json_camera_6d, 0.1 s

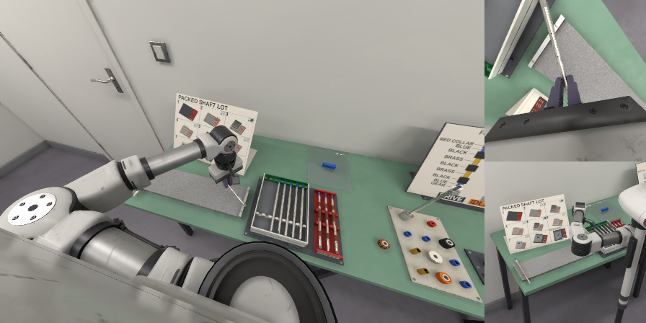R -56 86 628, -1 66 75, -80 45 -41, 9. Base. Head 16 49. Camera 1433, 0 -66 -75
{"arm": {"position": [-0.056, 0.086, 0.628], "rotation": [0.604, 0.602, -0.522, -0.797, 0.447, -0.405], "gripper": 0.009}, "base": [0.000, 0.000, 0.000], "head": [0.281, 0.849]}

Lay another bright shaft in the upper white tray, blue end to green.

{"arm": {"position": [-0.005, 0.095, 0.619], "rotation": [0.303, 0.715, -0.630, -0.953, 0.223, -0.205], "gripper": 0.000}, "base": [0.000, 0.000, 0.000], "head": [0.280, 0.848]}
